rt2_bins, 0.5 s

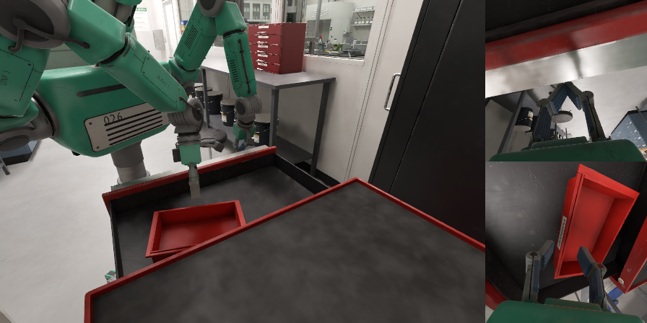R 388 -51 99, 24 -25 -94, 64 -69 35, 42. L 316 298 58, -28 15 -95, -48 -88 0, 0. Base. Camera 777 -427 486, -46 74 -49, 85 52 -1

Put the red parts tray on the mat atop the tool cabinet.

0 130 126 110 128 128 128 163 128 128 128 128 128 128 255 128 128 128
